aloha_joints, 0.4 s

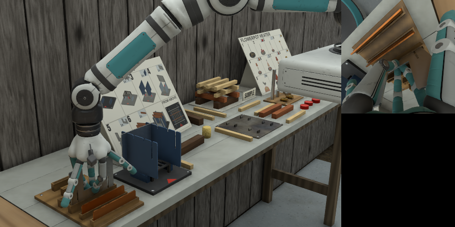R joints -51 76 54 0 50 48, 489 541 54, 0 0 -100, 100 7 0, 3, tips 0 -9 147, 112 -36 130, 6 7 150, -6 7 149, -112 -37 129. Torso joints 867. Base. Camera -364 1114 596, 67 -67 -32, -71 -70 -1
[-0.898, 1.333, 0.939, 0.003, 0.866, 0.830, 0.02, 0.000, -0.009, 0.147, 0.112, -0.036, 0.130, 0.006, 0.007, 0.150, -0.006, 0.007, 0.149, -0.112, -0.037, 0.129, 0.867, 0.000, 0.000, 0.000]

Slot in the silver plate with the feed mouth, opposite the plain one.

[-0.898, 1.327, 0.943, 0.003, 0.867, 0.830, 0.00, 0.000, 0.001, 0.141, 0.102, -0.033, 0.138, -0.001, -0.001, 0.142, 0.001, -0.001, 0.142, -0.103, -0.033, 0.137, 0.867, 0.000, 0.000, 0.000]
